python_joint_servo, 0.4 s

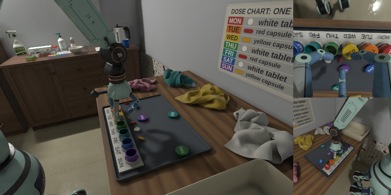R joints -2 16 123 0 31 -44, 370 17 843, 0 0 -100, 69 73 0, 46, tips 0 -31 132, 27 15 132, -27 16 132. Torso joints 209. Camera 157 -511 1220, 47 74 -48, 83 -56 -6
arm.servo_j([-0.039, 0.278, 2.149, -0.005, 0.539, -0.772])
arm.gripper.move(0.046)
arm.move_thumb(0.000, -0.031, 0.132)
arm.move_index(0.027, 0.015, 0.132)
arm.move_middle(-0.027, 0.016, 0.132)
torso.move(0.209)

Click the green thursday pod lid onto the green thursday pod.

arm.servo_j([0.183, 0.347, 2.013, 0.059, 0.607, -0.831])
arm.gripper.move(0.047)
arm.move_middle(-0.026, 0.015, 0.132)
